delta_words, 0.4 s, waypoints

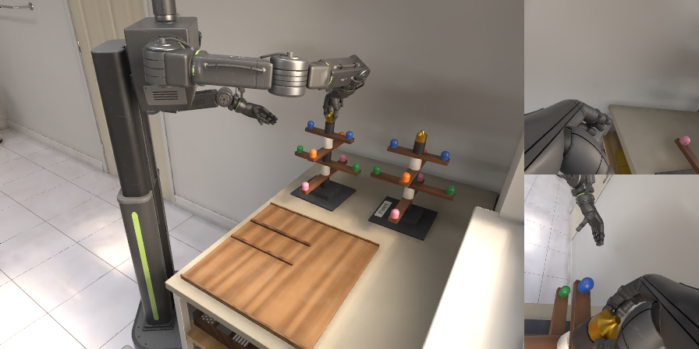R 232 440 1181, 0 100 -1, -28 1 96, 23, tips 12 21 104, 20 58 105, 5 57 105, -8 34 53, -18 33 48. L 23 543 1416, 64 51 -57, -58 -16 -80, 81, tips 13 10 103, 18 -89 104, 3 -90 105, -11 -90 102, -24 -88 86. Base. Camera 742, 0 49 87, 100 1 0

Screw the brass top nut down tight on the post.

R left 2 up 1 near 1 cw 51 tipright 1 close 15t503519494i499489497m500492497r500500497l501501498 L left 1 up 1 near 1
